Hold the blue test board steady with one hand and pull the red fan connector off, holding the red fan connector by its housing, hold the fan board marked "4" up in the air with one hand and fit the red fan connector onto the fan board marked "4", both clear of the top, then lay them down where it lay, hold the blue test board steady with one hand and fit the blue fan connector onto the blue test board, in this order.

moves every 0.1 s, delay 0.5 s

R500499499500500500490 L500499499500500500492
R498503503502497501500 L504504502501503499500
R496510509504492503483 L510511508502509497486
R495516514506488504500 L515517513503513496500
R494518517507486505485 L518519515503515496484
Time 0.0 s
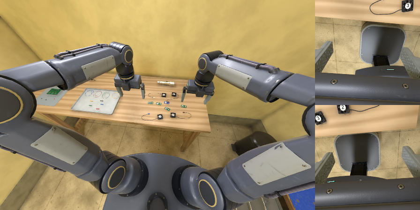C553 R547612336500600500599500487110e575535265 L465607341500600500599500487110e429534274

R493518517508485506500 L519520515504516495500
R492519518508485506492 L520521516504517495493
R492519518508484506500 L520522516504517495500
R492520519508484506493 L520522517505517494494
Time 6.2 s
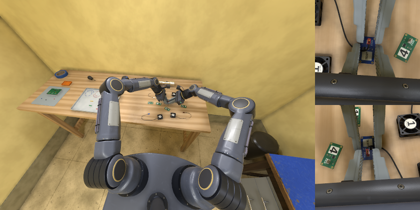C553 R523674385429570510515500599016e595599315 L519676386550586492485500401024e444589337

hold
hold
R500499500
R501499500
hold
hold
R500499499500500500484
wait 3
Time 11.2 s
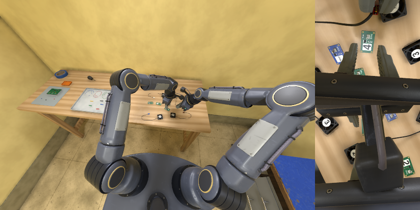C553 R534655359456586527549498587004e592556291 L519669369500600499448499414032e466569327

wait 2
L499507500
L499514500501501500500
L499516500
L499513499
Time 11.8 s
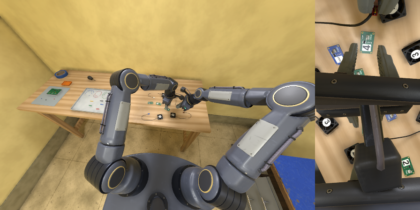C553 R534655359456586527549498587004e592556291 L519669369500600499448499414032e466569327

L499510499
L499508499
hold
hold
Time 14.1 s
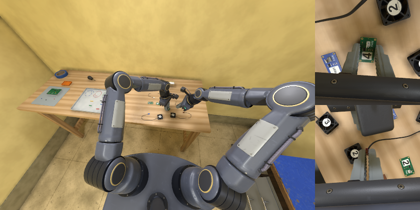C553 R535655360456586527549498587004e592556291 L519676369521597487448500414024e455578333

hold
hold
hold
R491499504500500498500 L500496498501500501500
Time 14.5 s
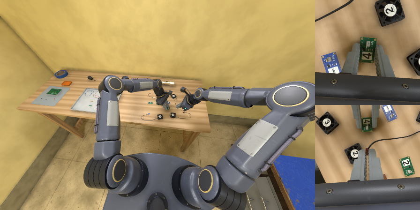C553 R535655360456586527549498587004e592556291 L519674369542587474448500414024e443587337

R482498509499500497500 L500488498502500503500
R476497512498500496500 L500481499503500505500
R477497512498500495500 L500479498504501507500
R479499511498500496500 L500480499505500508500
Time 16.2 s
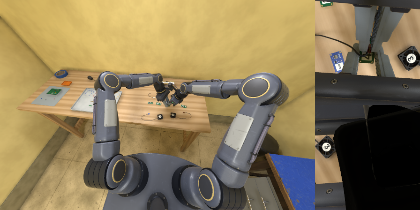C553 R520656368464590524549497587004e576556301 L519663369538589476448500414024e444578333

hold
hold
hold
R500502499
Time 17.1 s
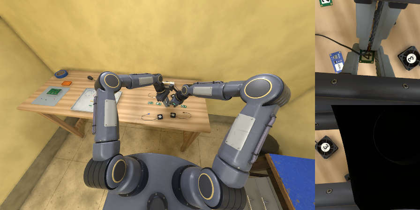C553 R520658368461588526549496587004e578557301 L519664369538589476448499414024e444579333

R502509498
R501510498
hold
R501506498
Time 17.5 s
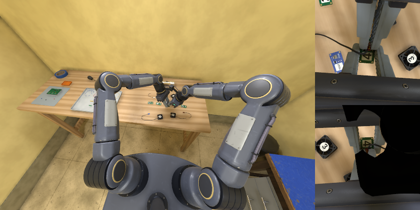C553 R521659368460588527548495587004e579558301 L519664369538589476448499414024e445579333

R501504498
R500502499
R500500499
R499499499
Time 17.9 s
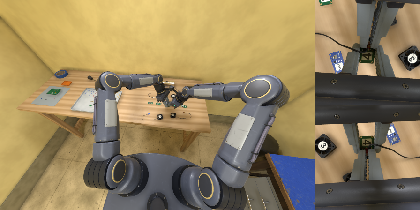C553 R521660368460587527548495587004e580559302 L519665369538590477448500414024e445579333

R499498499
R499497499
hold
R499499500
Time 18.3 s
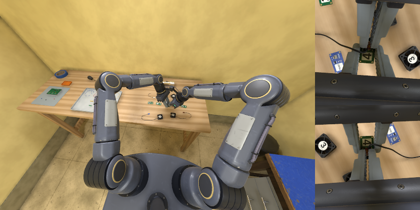C553 R521660367460588527548495587004e579559302 L519664369538590477448500414024e445579333

hold
hold
R499499499500500500510
hold
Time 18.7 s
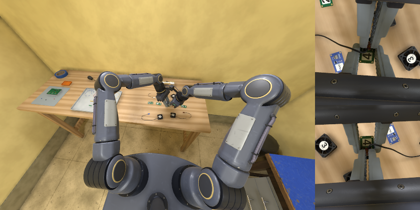C553 R521659367461588526549495587004e579558301 L519663369538589476448500414024e444578333

hold
hold
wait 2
R502499500
R505494498501500501500
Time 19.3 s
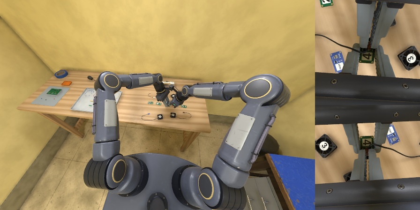C553 R521659368461588526548496587004e579558301 L519663369539589476448500414024e444578333

R509488495501499502500 L500499497501501501500
R513486491501496504500 L500500498504500506500
R516487489501493507500 L500503499508500512500
R519491488502490510500 L501507499510500516500
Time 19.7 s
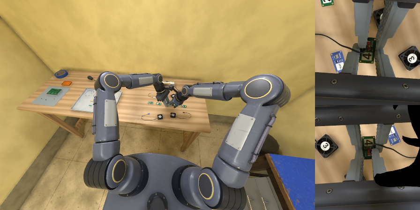C553 R521658367460588526548496588013e579558301 L519664369539589477449500414024e444579333

R520493487503488512500 L500512499510500517500
R521495486503487513500 L499519499510500516500
R520495487503487513500 L499523499509500514500
R518496488502487513500 L500518500505500509500
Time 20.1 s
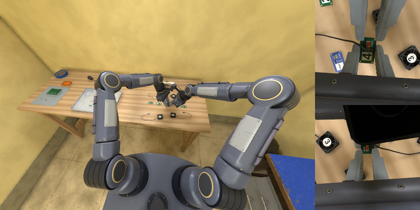C553 R524655365457587526546496589014e584557298 L519664369536591478448500414024e446577333

R516496489502489511500 L500510500
R509497493502494507500 L499505500501500500500
L498505498
R498500499500499500500 L498505499
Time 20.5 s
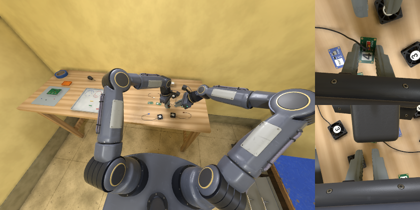C553 R532652360440578520531499595014e602566291 L519669369513599492448500415024e458572330

L499504499
L500502500
L500500499500500500510
hold
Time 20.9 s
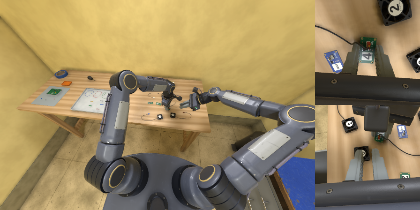C553 R539650357427567513517500598014e614576286 L519675369505600497448500415024e463573330

hold
hold
hold
hold
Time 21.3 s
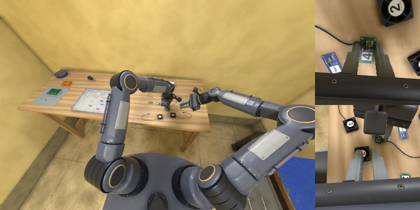C553 R539651357427567512516500599014e614576287 L519677369506600497448500415024e464574330

hold
hold
R499499499 L498499500
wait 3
R499499499 L496489499500498500500
R498499499 L492480498500496500496
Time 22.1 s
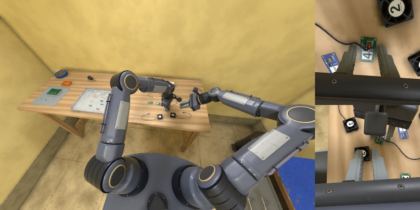C553 R539651357427567512516500599014e614576287 L519677369506600497448500415034e464574330

R494500498505499497500 L487479495500493500500
R490501498510498495500 L481484493500489501494
R487501498514497493500 L475490492500485501500
R486501498515497492500 L472494491500482502500
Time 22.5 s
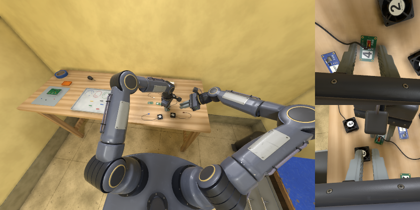C553 R539650357427567512516500599014e614576287 L518676369506600497448500414034e464574330

R485501498516497491500 L470497489500481502497
R486502499516497491500 L470498489500481502494
R486501499516497491500 L469498489500480502500
R485501498516497492500 L469498490500480502497
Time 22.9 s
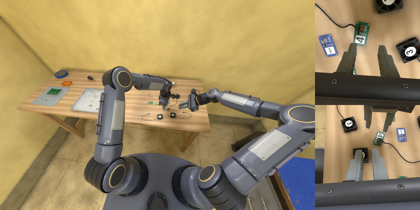C553 R536651356429569517514490598014e613575286 L512669367505600498459500409030e460567327

R485501498516497492500 L471498489500481501500
R485501498516497491500 L471498489500482501500
R485500498516497491500 L473497490500483502500
R485500498517497492500 L477498492500485502500
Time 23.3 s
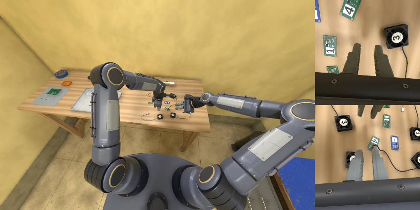C553 R530652356437572531507466594014e610569286 L500668363503600499486499401022e454560322

R486501498516497492500 L487499495500491501500
R486500498516497491500
R486499498516497491500 L499499499
R486499498516497492500
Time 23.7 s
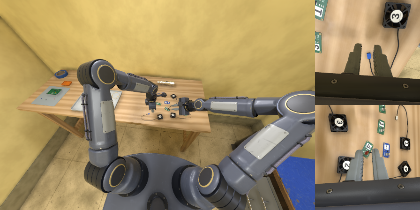C553 R524653356445570545497445583014e602562288 L488667359501600500514500401019e449555317

R485500498516497492500
R485500498516497491500
R485499498517497491500
R486499498517497491500
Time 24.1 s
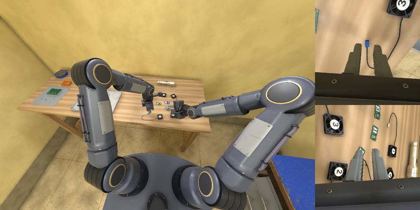C553 R518653355450564558486428568014e585552292 L483667358500600500525500403019e448552315

R486500497516497491500
R485500497516497492500
R486499497515498493500
R489499498512498494500
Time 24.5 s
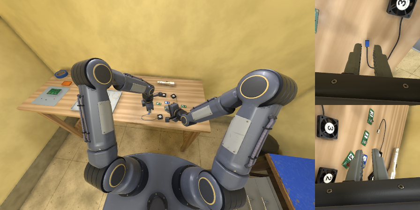C553 R512653355454555570473417548014e569549296 L483667358500600500525500403019e448552315

R493499498508499496500
hold
hold
hold
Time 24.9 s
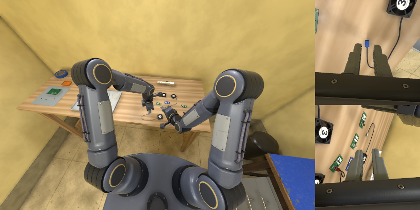C553 R506653354457543579461412526014e555552302 L483667358500600500525500403019e448552315

hold
hold
L501499499
hold
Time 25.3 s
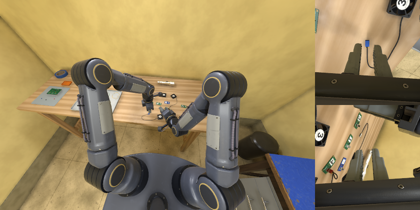C553 R504653354458537583457412518014e548555305 L483667358500600500525500403019e448552315

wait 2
L500508499501498500500
L501516500501495500500
L501519500500495499500
L500517500500496499500
L500514499501497500500
L500510499501498500500
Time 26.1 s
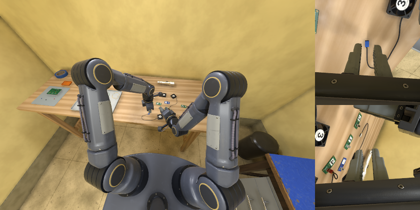C553 R504653354458537583457412518014e548555305 L484667357500600500525500403019e448552315

hold
L500501499
hold
L500499499500500500481
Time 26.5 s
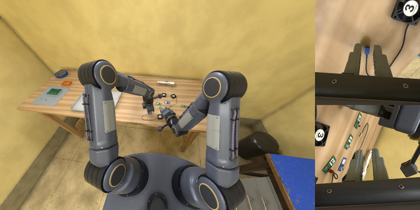C553 R504653354458537583457412518014e548555305 L484674358501600500531500405019e450556318

hold
hold
hold
hold
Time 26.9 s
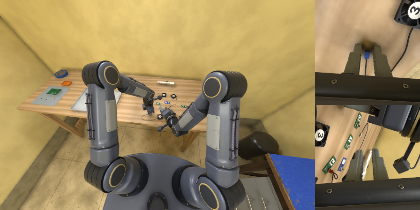C553 R504653354458537583457412518014e548555305 L484677358501600501533500406019e451557320

hold
L501496499500499500500
L502489500499498499500
L503485501498495498500
L503485502496492497500
R497500501 L505486504495489496500
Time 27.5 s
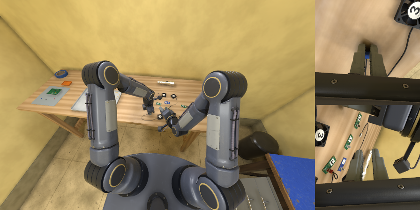C553 R504653354458537583457412518014e548555305 L484677358501600501533500406007e451557320

R490502504500501500500e494504504 L507488505494486495500
R485503507501502500500e489506505 L508490505494484494500
R486503508 L508491505493484494500
R489503508501501499500 L507490505493484494500
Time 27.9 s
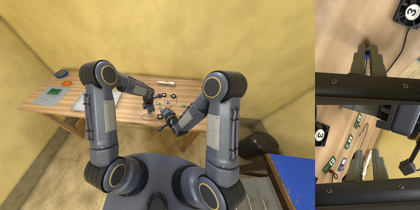C553 R504653354458537583457412518014e548555305 L484673358502600499536498407007e450556318

R491502508 L508490505493484494500
R494502506 L508490505493484494500
R497501503 L509490506493484494500
L509491506493484494500
